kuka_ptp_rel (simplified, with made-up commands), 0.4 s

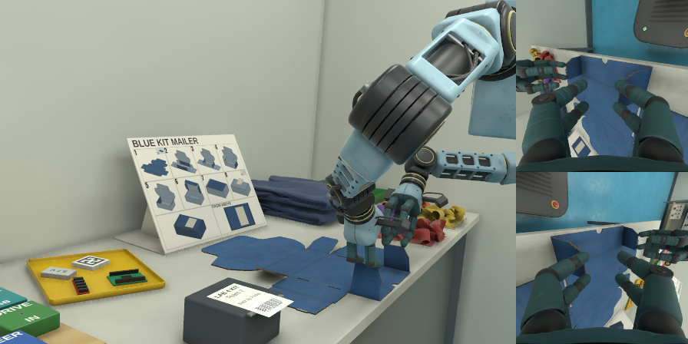R joints -4 37 -32 116 68 -68 -66, 295 -44 93, -10 70 -70, -11 70 71, 37, tips 19 -25 130, 19 28 131, -19 28 131, -19 -25 130. L joints -10 69 -41 127 76 -33 -53, 269 117 92, 10 -70 -71, -10 70 -71, 36, tips 18 25 130, 19 -27 131, -19 -28 131, -19 24 130. Torso joints 790. Base. Camera -199 1068 392, 63 -76 -15, -76 -64 6

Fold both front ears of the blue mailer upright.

R: PTP_REL {A1 1.09, A2 -5.29, A3 -4.63, A4 -5.76, A5 -4.70, A6 2.98, A7 -0.84}
R: GRIP(45.4)
R: SET_thumb({thumb_x -0.2, thumb_y -1.1, thumb_z 0.4})
R: SET_ring({ring_x 0.0, ring_y 1.1, ring_z 0.4})
L: PTP_REL {A1 3.61, A2 -9.52, A3 -5.08, A4 -5.72, A5 -8.08, A6 -2.04, A7 2.81}
L: GRIP(43.1)
L: SET_thumb({thumb_x 0.0, thumb_y -1.7, thumb_z -0.1})
L: SET_ring({ring_x 0.0, ring_y 1.3, ring_z -0.2})
SET_torso({t1 1.3})
